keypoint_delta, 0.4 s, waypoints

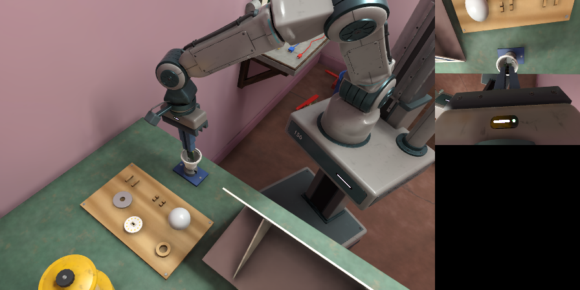R -23 620 534, 15 98 -10, -78 18 60, 7. Camera 738, 6 75 66, 100 -9 0

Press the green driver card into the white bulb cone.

R501510501494501503505499495
